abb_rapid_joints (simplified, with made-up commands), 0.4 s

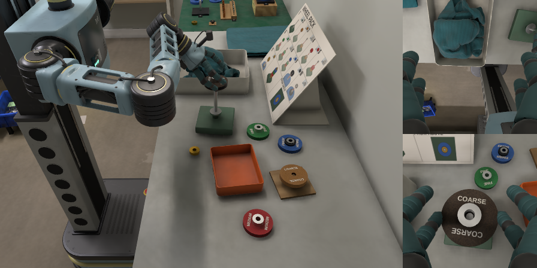R joints 86 23 -85 121 -137 99 2, 480 -16 191, 71 -1 -71, -1 -100 0, 83, tips 19 -49 131, 19 50 131, -19 41 133, -19 -42 133. L joints 147 33 -127 75 -47 103 -59, 479 233 397, 0 0 -100, 0 -100 0, 112, tips 19 66 131, 19 -66 131, -19 -66 131, -19 66 131. Torso joints 649. Base. Camera 456 -877 716, -3 75 -66, 100 1 -3
T_ROB_R: MoveAbsJ [86.1,23.5,-84.9,121.1,-136.5,99.1,2.2], v10, fine, tool0;
T_ROB_R: g_MoveTo 82.6;
T_ROB_R: Set_thumb [18.6,-49.1,131.4];
T_ROB_R: Set_index [18.6,49.7,131.1];
T_ROB_R: Set_middle [-18.6,41.3,133.0];
T_ROB_R: Set_ring [-18.6,-41.7,132.9];
T_ROB_L: MoveAbsJ [147.3,32.9,-127.0,74.9,-46.5,102.8,-58.7], v10, fine, tool0;
T_ROB_L: g_MoveTo 111.7;
T_ROB_L: Set_thumb [18.6,66.1,131.0];
T_ROB_L: Set_index [18.6,-66.1,131.1];
T_ROB_L: Set_middle [-18.6,-66.1,131.1];
T_ROB_L: Set_ring [-18.6,66.1,131.0];
Set_torso [649.4];
Set_base [0.0,0.0,0.0];

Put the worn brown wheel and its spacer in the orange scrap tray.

T_ROB_R: MoveAbsJ [87.8,33.0,-80.6,125.3,-132.0,95.7,-5.4], v150, fine, tool0;
T_ROB_R: g_MoveTo 82.7;
T_ROB_R: Set_thumb [18.6,-49.2,131.4];
T_ROB_R: Set_index [18.6,50.1,131.4];
T_ROB_R: Set_middle [-18.6,28.4,132.9];
T_ROB_R: Set_ring [-18.6,-28.6,132.8];
Set_base [-0.1,-0.1,0.0];
